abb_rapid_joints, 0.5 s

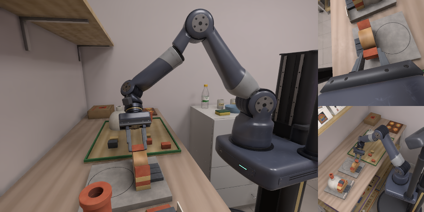R joints 18 45 82 40 70 -125, 532 -10 86, 3 62 -78, 100 -5 0, 39. Torso joints 516. Base. Camera 592 465 335, -27 -94 -22, -96 28 -1
MoveAbsJ [17.7,45.4,81.8,39.7,69.9,-124.9], vmax, fine, tool0;
g_MoveTo 39.0;
Set_torso [516.5];
Set_base [0.0,0.0,0.0];

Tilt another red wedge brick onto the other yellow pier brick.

MoveAbsJ [17.3,46.1,82.2,40.1,68.8,-125.4], vmax, fine, tool0;
g_MoveTo 33.4;
Set_base [0.1,-0.1,0.0];
